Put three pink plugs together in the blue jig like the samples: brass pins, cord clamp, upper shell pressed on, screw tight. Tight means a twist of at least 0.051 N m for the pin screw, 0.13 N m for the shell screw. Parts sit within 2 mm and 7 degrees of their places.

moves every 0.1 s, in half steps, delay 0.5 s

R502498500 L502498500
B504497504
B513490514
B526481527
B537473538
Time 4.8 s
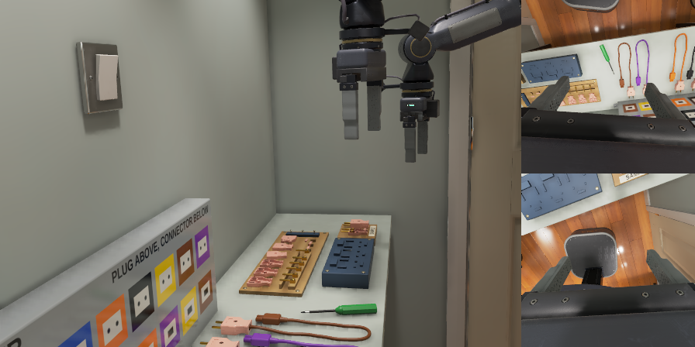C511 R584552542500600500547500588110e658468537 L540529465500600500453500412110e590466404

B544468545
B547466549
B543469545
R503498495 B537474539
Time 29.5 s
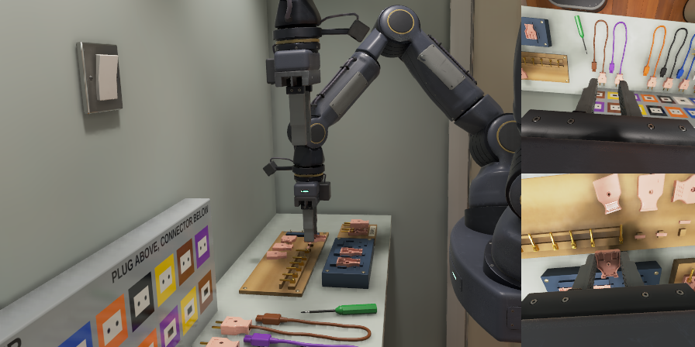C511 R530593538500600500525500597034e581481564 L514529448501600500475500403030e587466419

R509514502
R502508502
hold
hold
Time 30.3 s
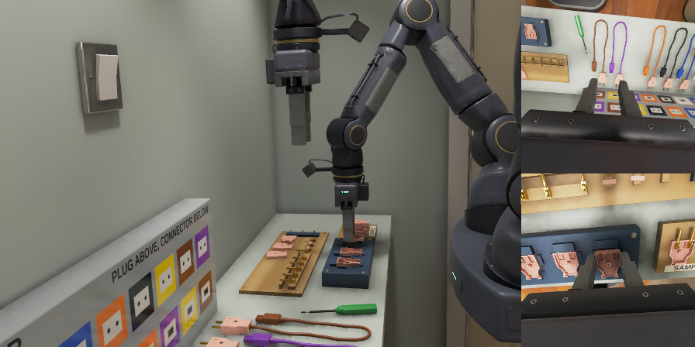C511 R546596543500600500525500597034e590477567 L514529448501600500475500403030e587466419

R502512500
R502512500
R502510500
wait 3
R502500500500500502510
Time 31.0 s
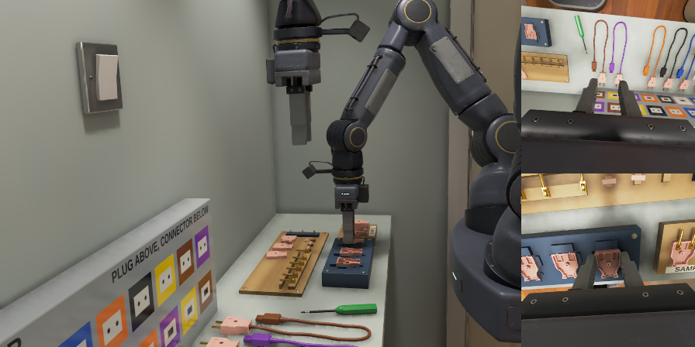C511 R546597543500600500525500597034e588477567 L514529448501600500475500403030e587466419

R502500500500498502508
hold
R502500500500500500500
hold
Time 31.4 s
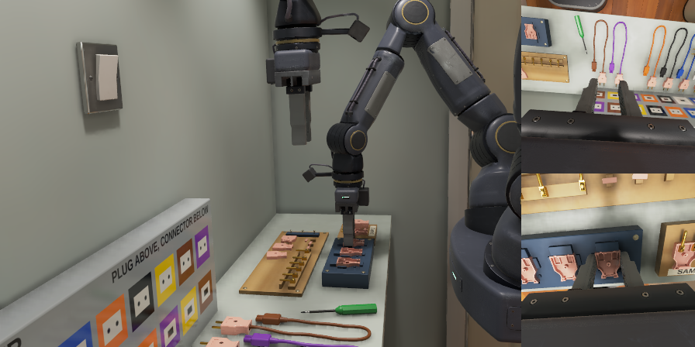C511 R546599543500600500525500597034e587478566 L514529448501600500475500403030e587466419

hold
hold
hold
R500482500
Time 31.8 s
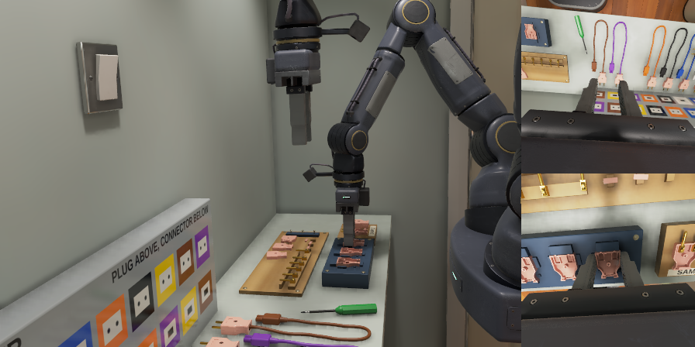C511 R546599543500600500524500597042e588478566 L514529448501600500475500403030e587466419

R498468500
R484468502
R466478502500502500470
R441488503
R423496505500502500500
R413498505500504500500
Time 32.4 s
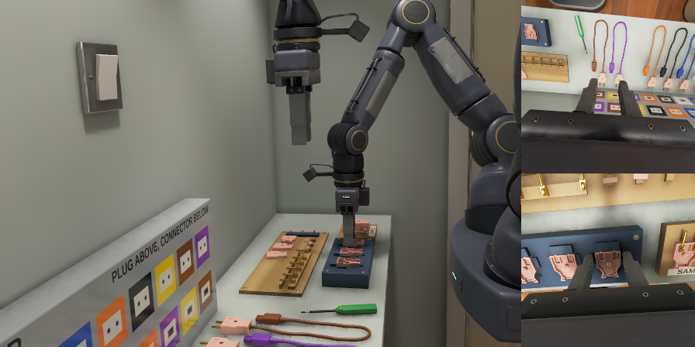C511 R546596543500600500525500597042e590476567 L514529448501600500475500403030e587466419

R415500505
R431512503
R449524503500502502500
R474530502
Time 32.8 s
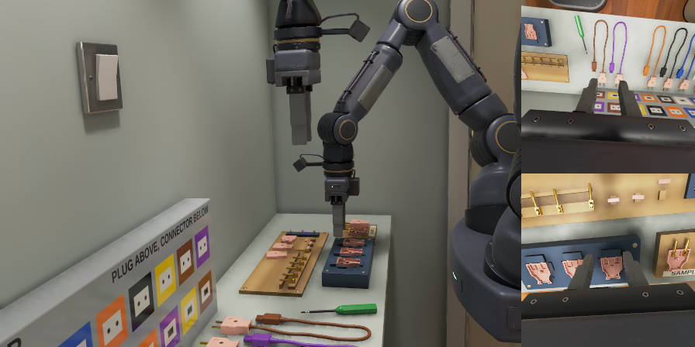C511 R537592543500600500525500597040e585479567 L514529448501600500475500403030e587466419

R490528502
R500518502
hold
R502500500
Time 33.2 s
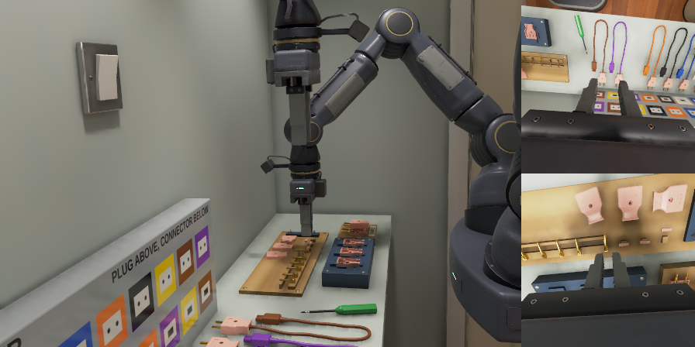C511 R520594544500600500527500596012e575486565 L514529448500600500475500403030e587466419

hold
hold
hold
R502504500
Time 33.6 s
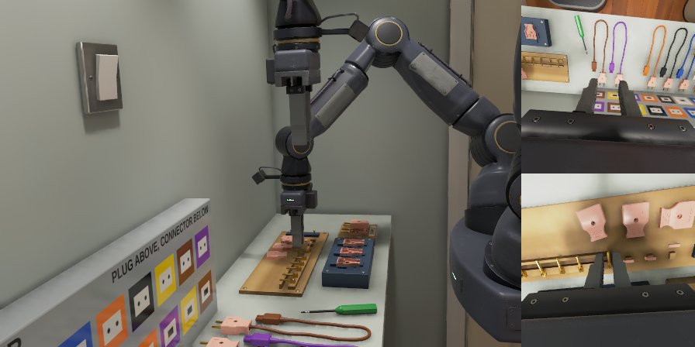C511 R517599544500600500528500596012e573489565 L514529448501600500475500403030e587466419

R504510499
R504514501498500498500
R502512502
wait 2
R502498500500500502488
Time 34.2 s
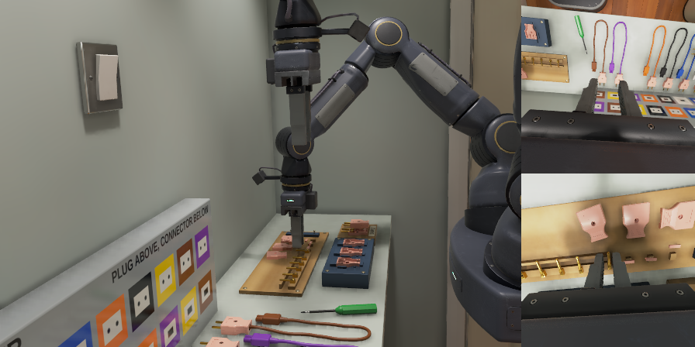C511 R517600544500600500528500596012e572489565 L514529448501600500475500403030e587466419

hold
hold
hold
hold
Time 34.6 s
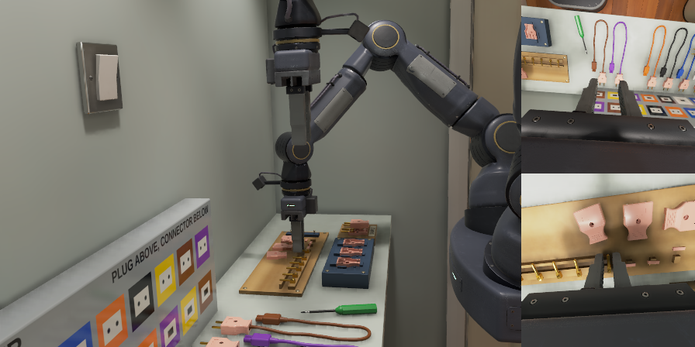C511 R518602544500600499528501596012e571490565 L514529448501600500475500403030e587466419

hold
hold
hold
R502482502
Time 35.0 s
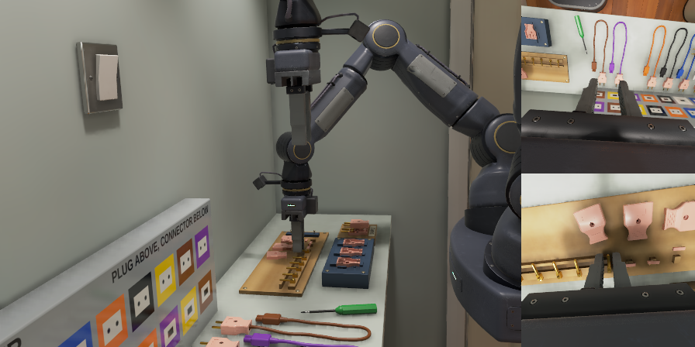C511 R518602544500600499528501596008e572490565 L514529448501600500475500403030e587466419

R506462501
R521450502
R542454503
R567468506500498498500e551466517
R586486508500496498500
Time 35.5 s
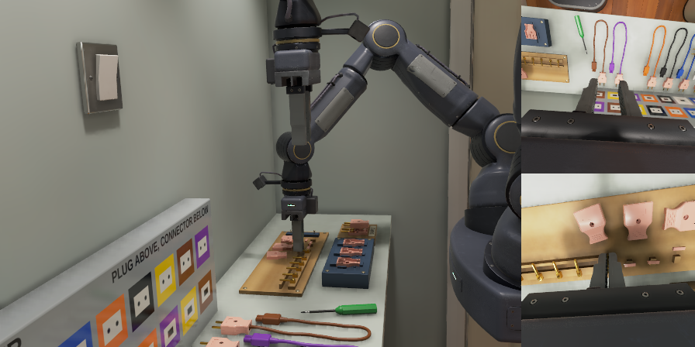C511 R518602544500600499528501596002e572490565 L514529448501600500475500403030e587466419

R586496510500496500500
R574500508500496500500
R546508504
R525516503
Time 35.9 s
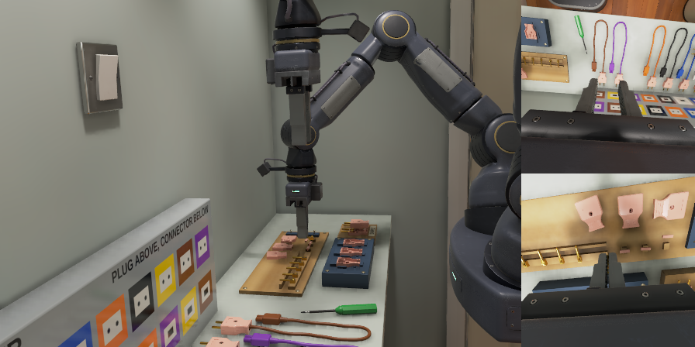C511 R523593545499600499528501596002e581482567 L514529448501600500475500403030e587466419

R510514500
R504508499
hold
R502500500
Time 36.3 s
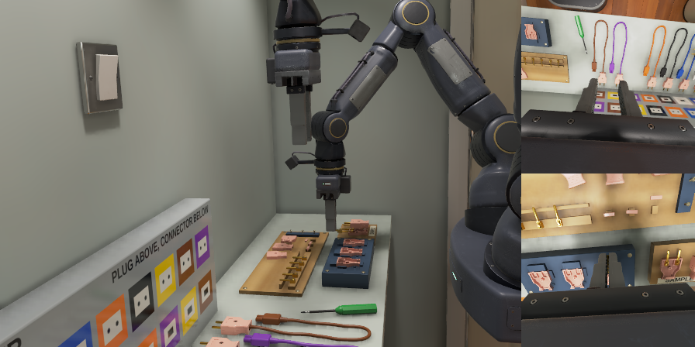C511 R540592546500600499525501597002e590477569 L514529448501600500475500403030e587466419

hold
hold
hold
R500502500502498500500
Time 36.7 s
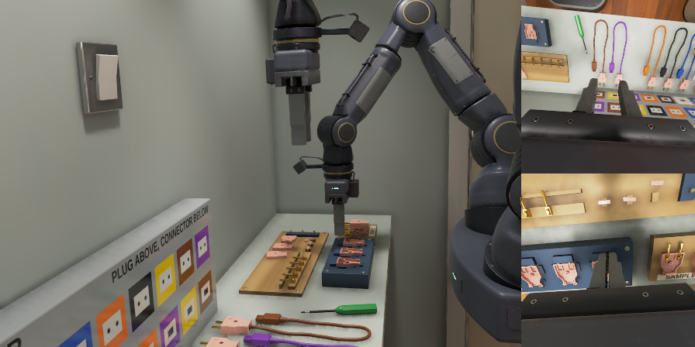C511 R541595546500600499525501597002e589478569 L514529448501600500475500403030e587466419

R500506500
R502508500
R502506502
hold
R500500500
R500502500
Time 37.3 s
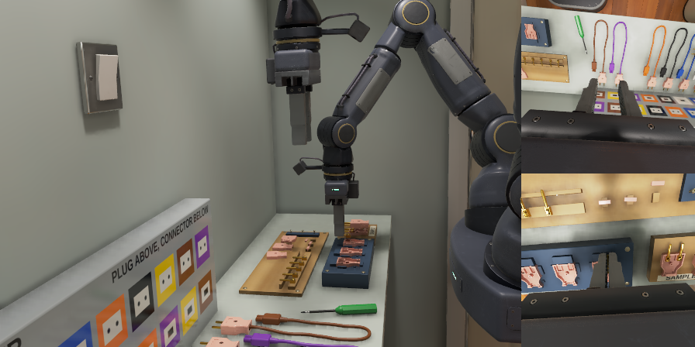C511 R541595546500600500524500597002e588478568 L514529448501600500475500403030e587466419

R500506500
hold
hold
hold
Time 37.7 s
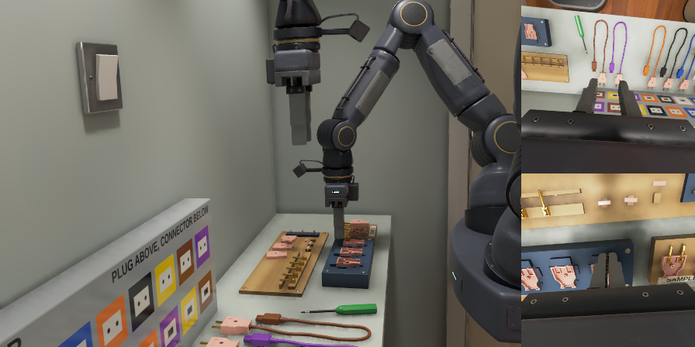C511 R541596546500600500524500597002e587479568 L514529448501600500475500403030e587466419

R502498500500500500510
R502498500500500500507
hold
hold
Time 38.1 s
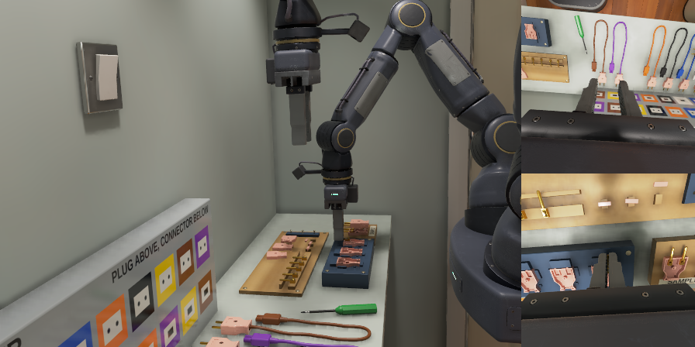C511 R541597546500600500524500597002e587479568 L514529448501600500475500403030e587466419

hold
hold
hold
hold
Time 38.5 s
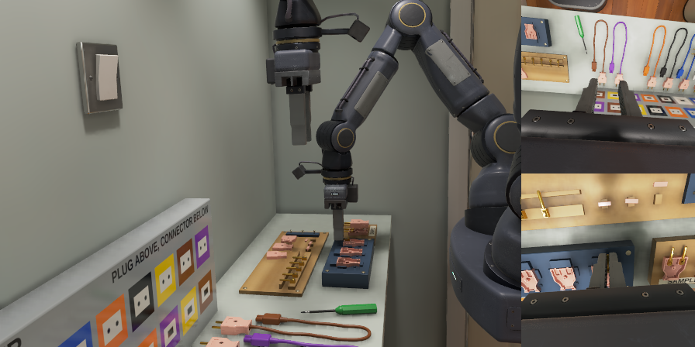C511 R541597546500600500524500597012e587479568 L514529448501600500475500403030e587466419

R502486500
R497472497
R483472489
R467482481500500500503
R446492469
R430498460
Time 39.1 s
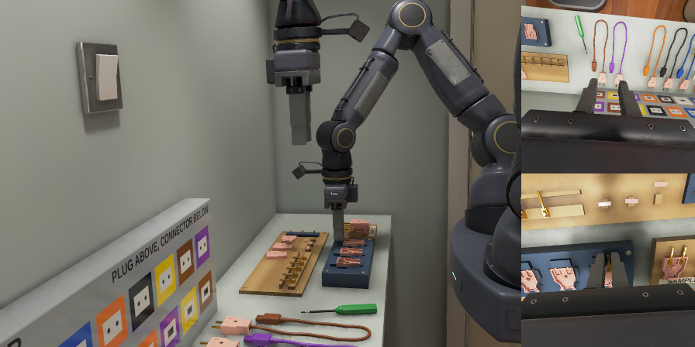C511 R541597546501600500524500597009e587479568 L514529448501600500475500403030e587466419

R423500456500502502500
R425502457
R439512466
R457524475
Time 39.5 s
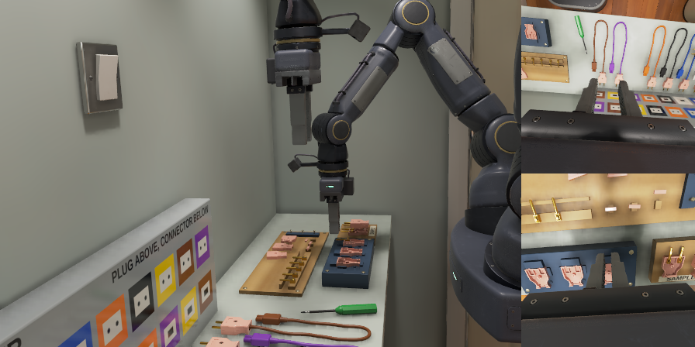C511 R536592544501600500524500597009e585479566 L514529448501600500475500403030e587466419

R479530486
R493528495
R500518500
hold
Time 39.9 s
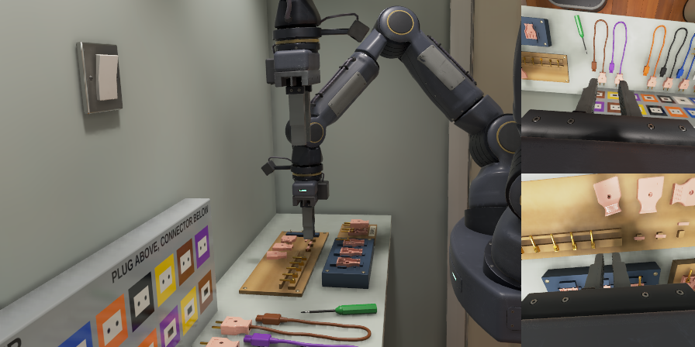C511 R519593535500600500525500597012e574486560 L514529448500600500475500403030e587466419

hold
hold
hold
R500504502
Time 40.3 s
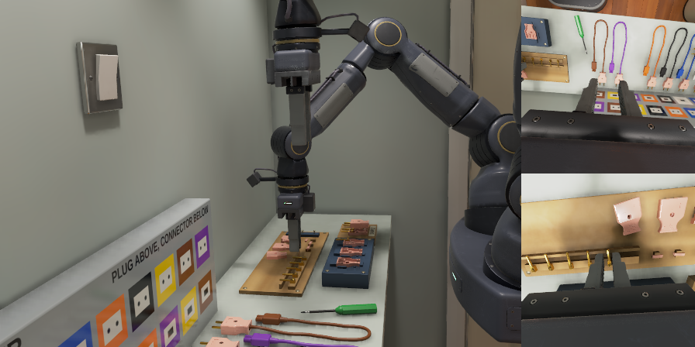C511 R515599532500600501525499597012e569490558 L514529448501600500475500403030e587466419

R500510502
R502514502
R502512500498502500500
R502508500
R502502502500500500500
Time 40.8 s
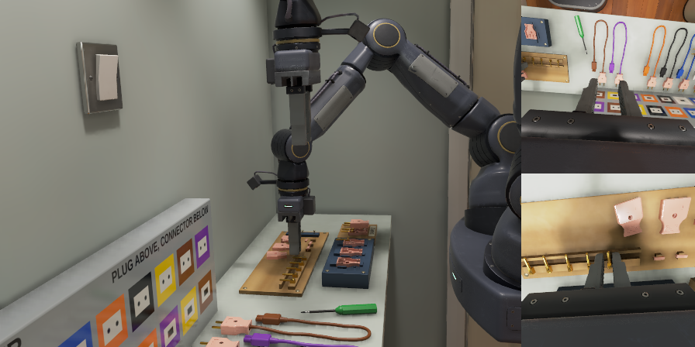C511 R515600532500600500525500597012e569490558 L514529448501600500475500403030e587466419

hold
R502498502500500500488
hold
R502498500
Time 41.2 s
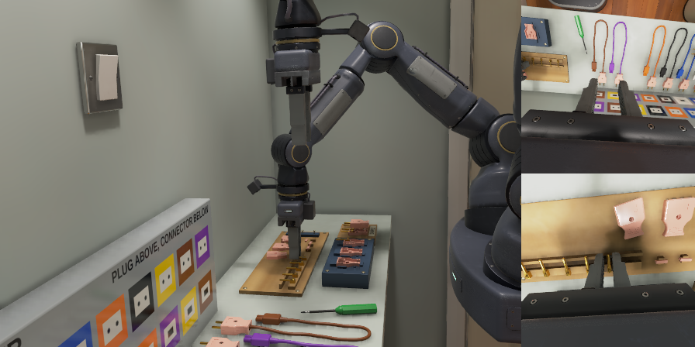C511 R515602532500600500526500597012e568492559 L514529448501600500475500403030e587466419

hold
hold
hold
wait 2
R502478502
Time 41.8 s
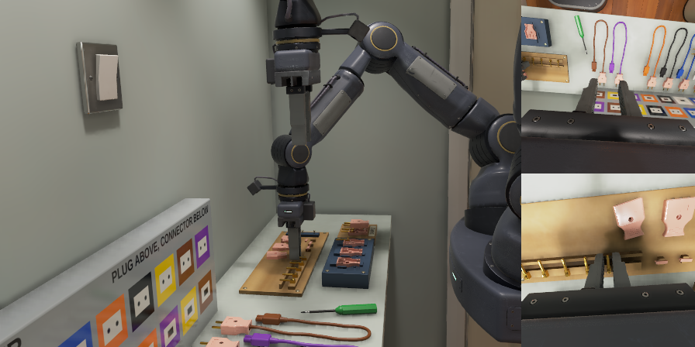C511 R515602532500600500525500597005e568492558 L514529448501600500475500403030e587466419

R507458503
R524448507e533472517
R545454517
R570472528500498500500
R589488533
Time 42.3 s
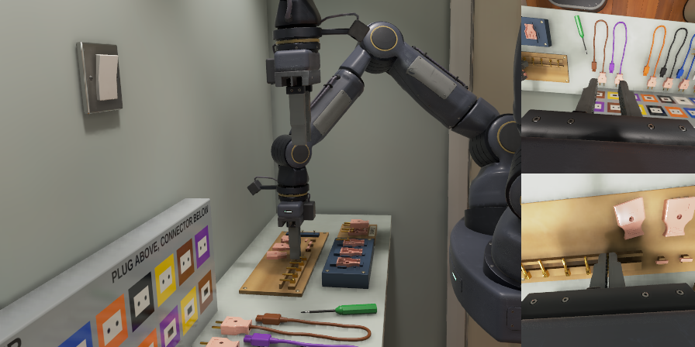C511 R515601533500600500525500597002e568491559 L514529448501600500475500403030e587466419

R591496533
R576500528
R549510520
R525518509
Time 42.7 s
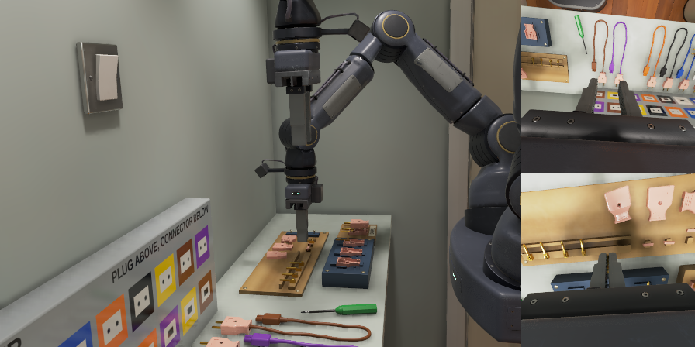C511 R523592536499600500525500597002e578483563 L514529448501600500475500403030e587466419

R511514502
R504508501
hold
hold
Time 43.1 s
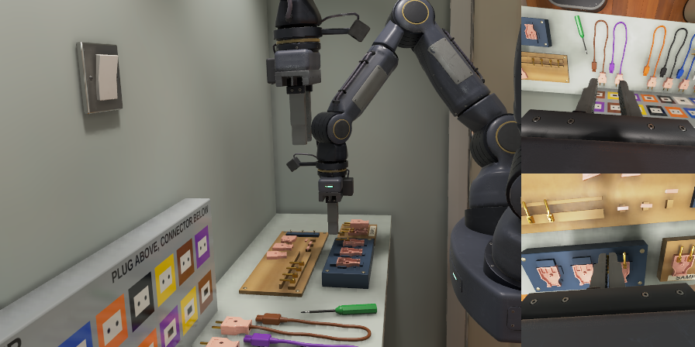C511 R539593541499600500525500597002e588478566 L515529448501600500475500403030e587466419

hold
hold
hold
R502502500
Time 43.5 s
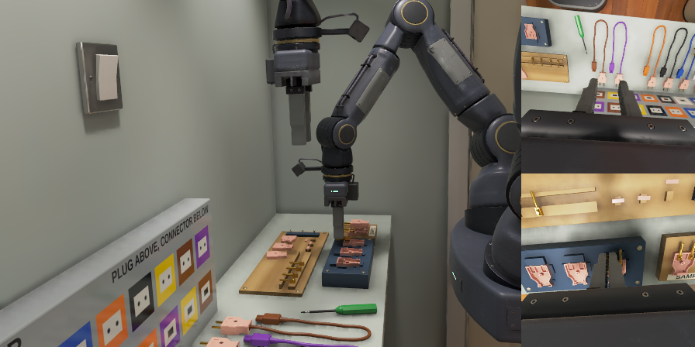C511 R540595542500600500524500597002e587478566 L514529448501600500475500403030e587466419

R500506500
R500506500
R500504500
hold
R500502500
R500504502
R502506502
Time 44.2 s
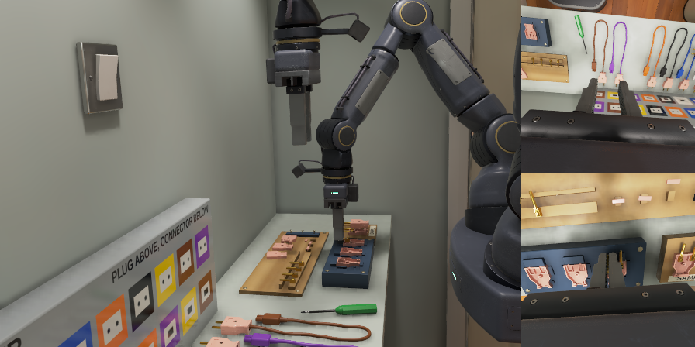C511 R540596542500600500525500597002e586479566 L514529448501600500475500403030e587466419

hold
R502500500
hold
hold
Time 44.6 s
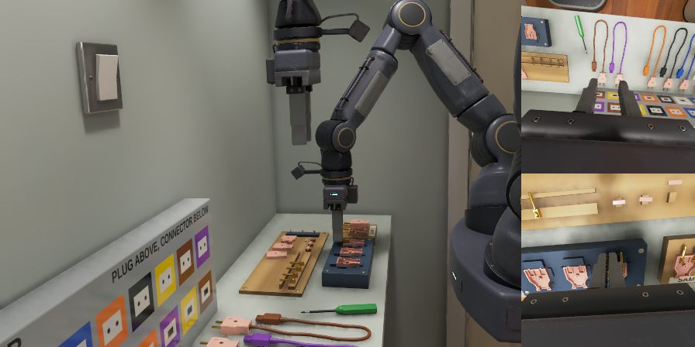C511 R540597542500600500525500597002e585479566 L514529448501600500475500403030e587466419

R502500500500500500510
R502500500500500500507
hold
hold
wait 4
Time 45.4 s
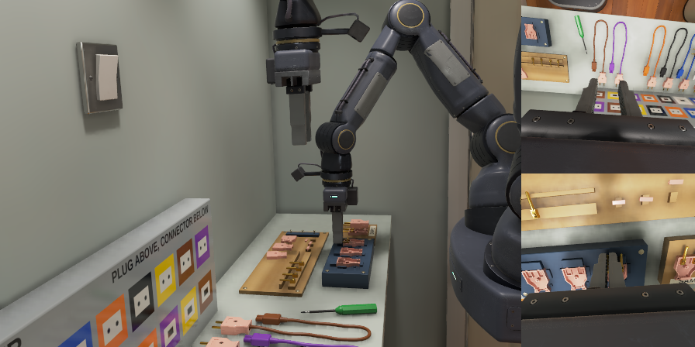C511 R540598542500600500525500597002e585480566 L514529448501600500475500403030e587466419

R500482500
R495468497
R483470487
R466484475500500500503
R444494461
R430498452500502500500
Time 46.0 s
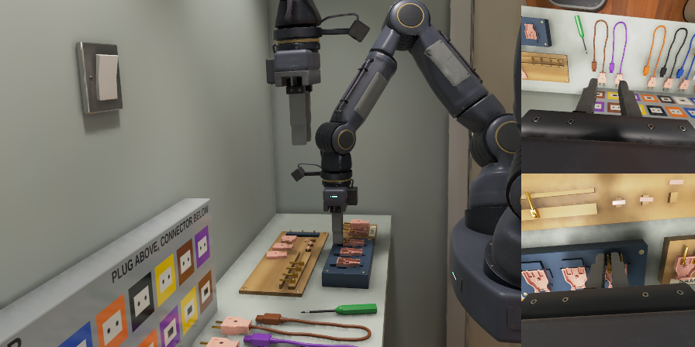C511 R540597542500600500525500597009e585479566 L514529448501600500475500403030e587466419

R423498448
R425500449
R439510458
R456522469
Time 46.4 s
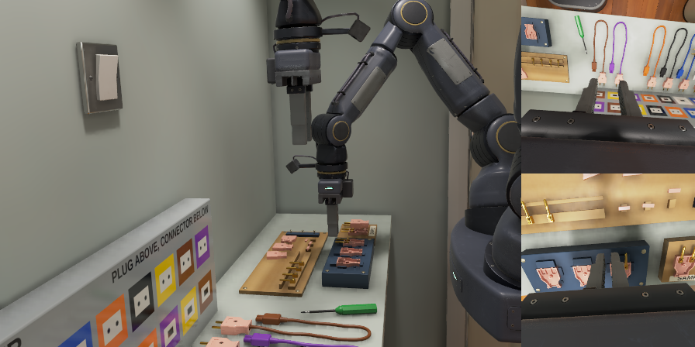C511 R534592538500600500525500597009e582480564 L514529448501600500475500403030e587466419

R476530483
R490530494
R500520500
hold
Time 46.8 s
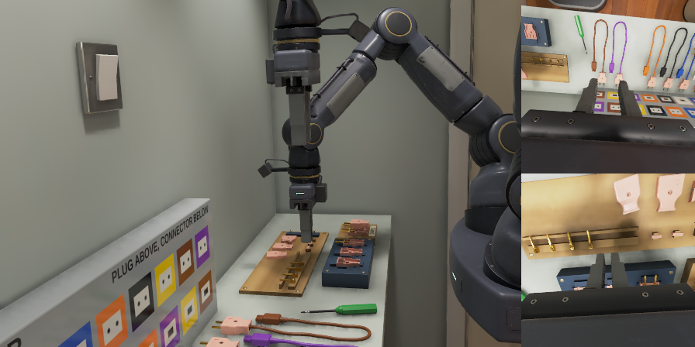C511 R518593528500600500525500597009e571487556 L514529448500600500475500403030e587466419

R502500502
hold
hold
R502504500
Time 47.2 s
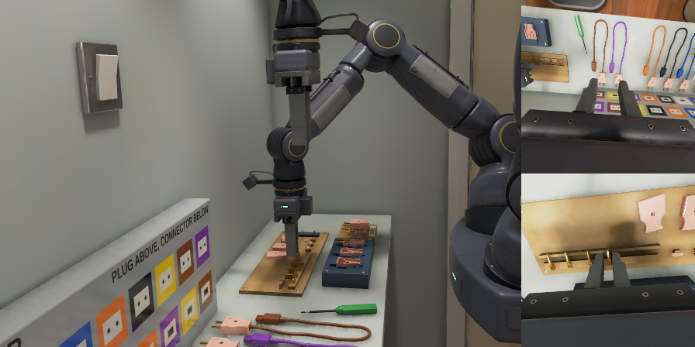C511 R513599524500600500525500597012e567492554 L514529448501600500475500403030e587466419

R502510500
R502514502
R500512502
hold
hold
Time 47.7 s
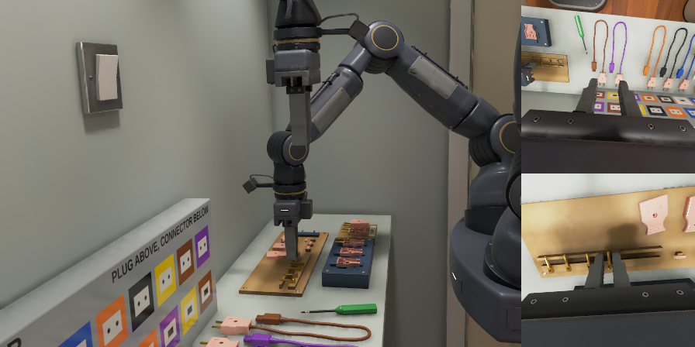C511 R513600524500600500525500597012e566492554 L514529448501600500475500403030e587466419

R502498502500500500488
hold
hold
hold
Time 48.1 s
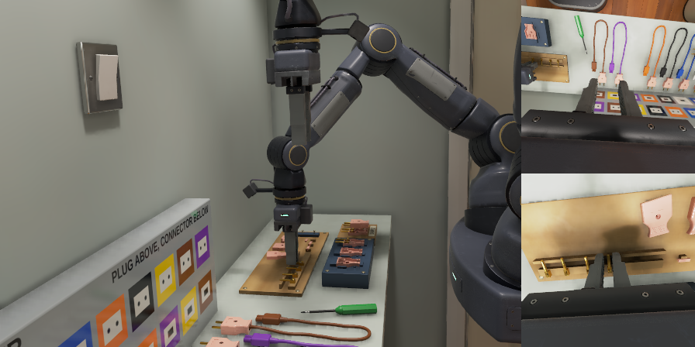C511 R513602524500600500525500597012e565493554 L514529448501600500475500403030e587466419

hold
hold
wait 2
R502480500
R506462501
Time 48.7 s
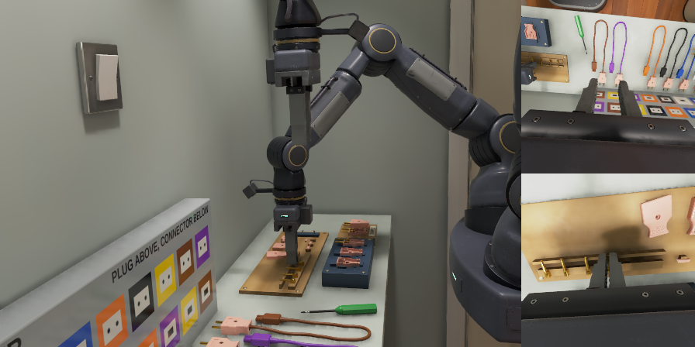C511 R513602524500600500525500597002e565493554 L514529448501600500475500403030e587466419

R522450505e529472518
R543454511
R570468519
R587486524
R587496524
R574500520
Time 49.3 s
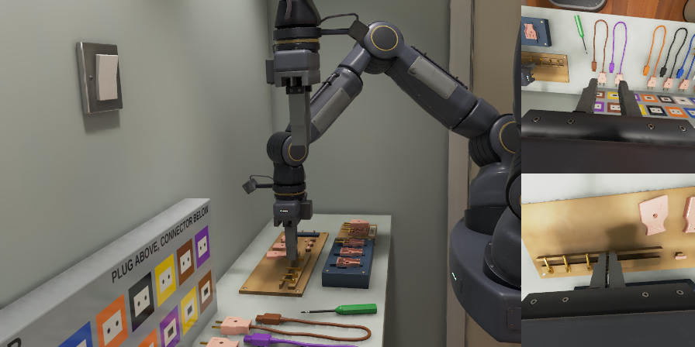C511 R513597524500600500525500597002e569489555 L514529448501600500475500403030e587466419

R550510513
R524516507
R509514502
R504508499
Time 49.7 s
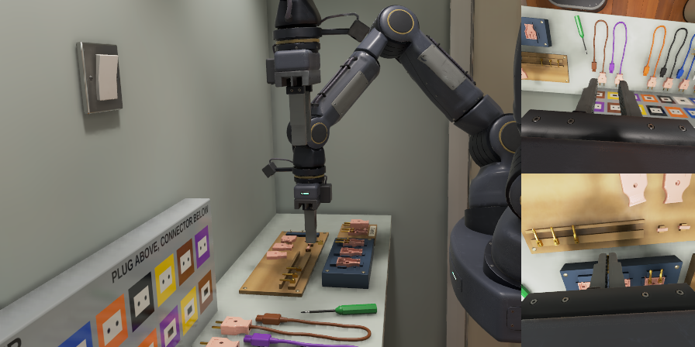C511 R528592528500600500525500597002e580481560 L514529448501600500475500403030e587466419

R502502500
hold
hold
hold
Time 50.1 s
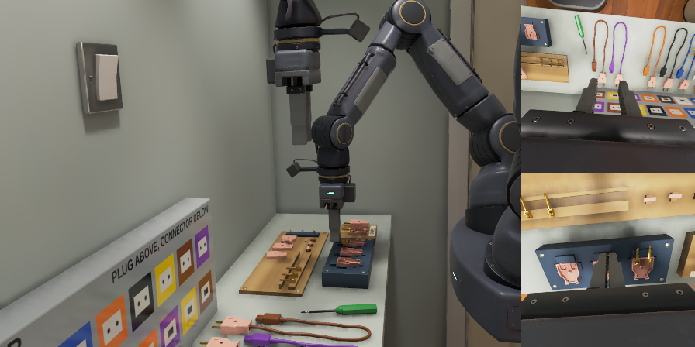C511 R537594531500600500525500597002e582479561 L514529448501600500475500403030e587466419

hold
R502504500500498500500
R502508500
R502508500
R502504502
R502502502
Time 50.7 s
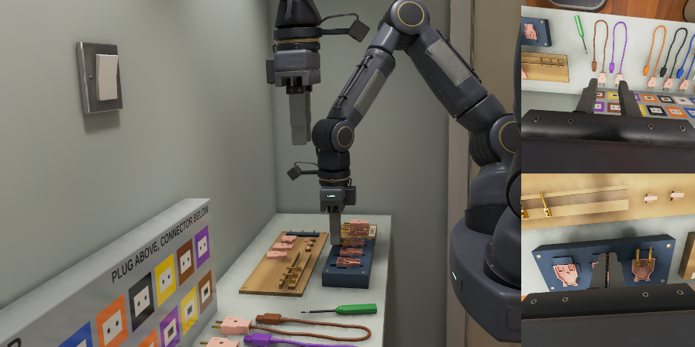C511 R537595531500600500525500597002e582479560 L514529448501600500475500403030e587466419

R500502500
R500504500
R500504500
hold
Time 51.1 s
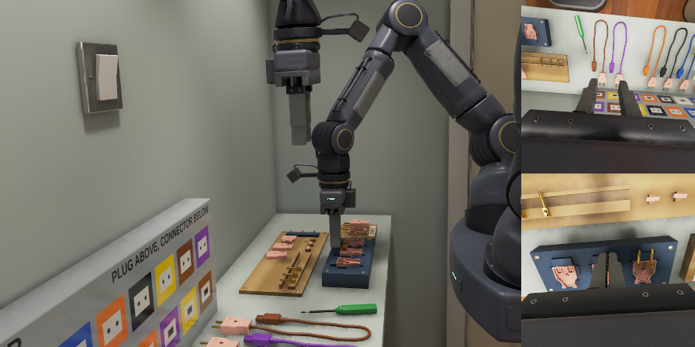C511 R537596531500600500525500597002e581480560 L514529448501600500475500403030e587466419

R502500502
hold
hold
R502498500500500500510
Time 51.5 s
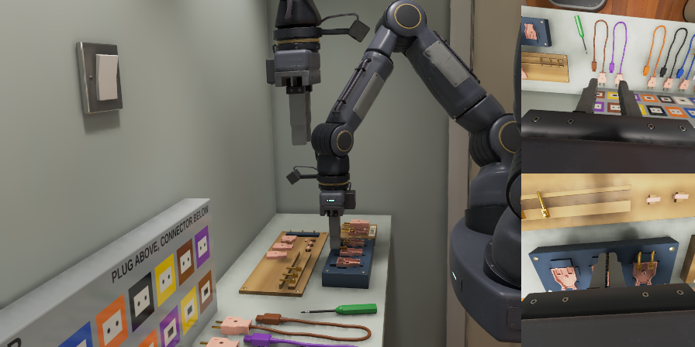C511 R537597531500600500525500597002e580481560 L514529448501600500475500403030e587466419

R502498500500500500507
hold
R502500500
hold
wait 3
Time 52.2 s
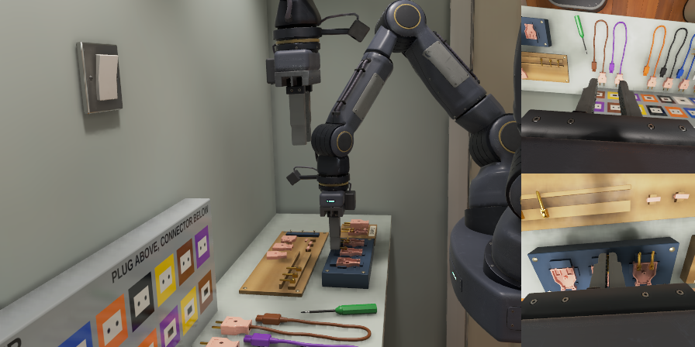C511 R537597531500600500525500597009e580481560 L514529448501600500475500403030e587466419

hold
R500484500
R496470499
R483472489
R467482479500500500503
R448492469500500500500
R432498462
R425500457
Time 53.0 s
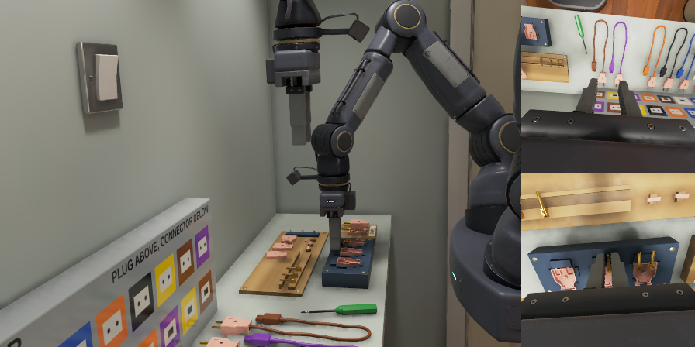C511 R536595531500600500525500597009e582480560 L514529448501600500475500403030e587466419

R425502457500502502500
R439512464
R457524475
R477530487
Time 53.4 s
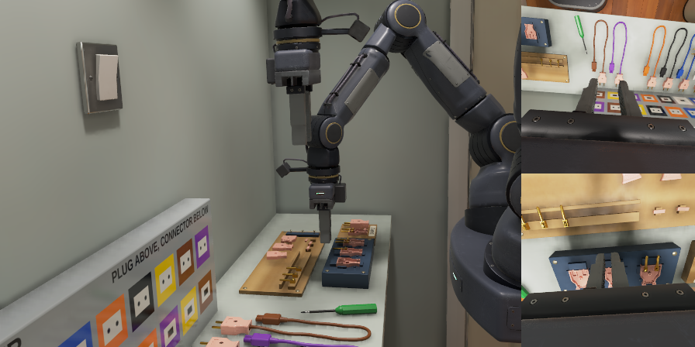C511 R528592526501600500525500597012e576483557 L514529448501600500475500403030e587466419

R491528496
R500518500
hold
hold
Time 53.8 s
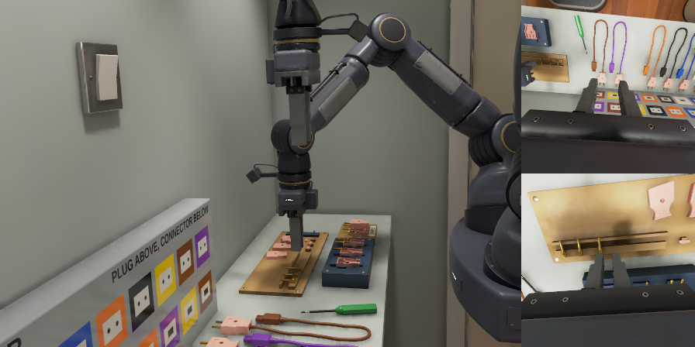C511 R513594517500600500526500597012e566491550 L514529448500600500475500403030e587466419

hold
hold
R502504502
R502510502
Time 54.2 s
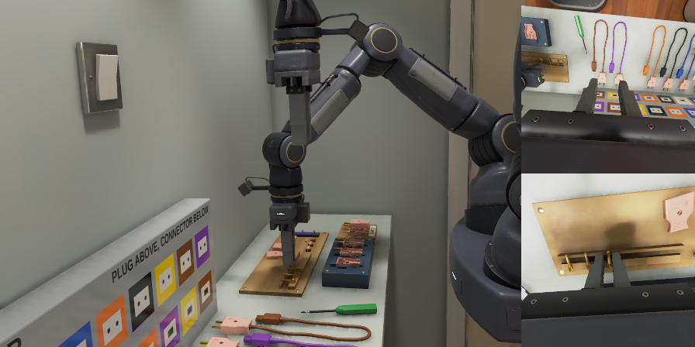C511 R511599516500600500526500597012e564493549 L514529448501600500475500403030e587466419

R502514502
R502512502500498500500
R502506502
hold
hold
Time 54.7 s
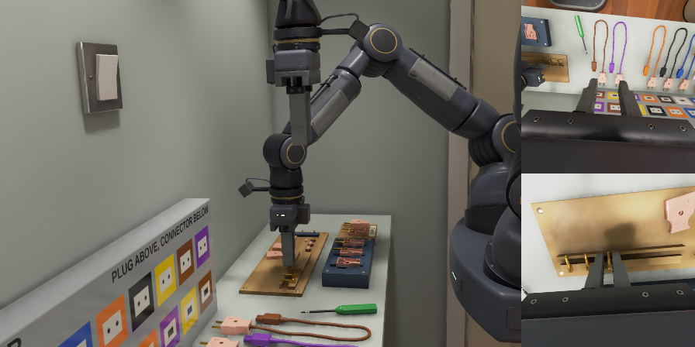C511 R511600516500600500526500597012e564494549 L514529448501600500475500403030e587466419

R502498500500500500488
hold
hold
hold
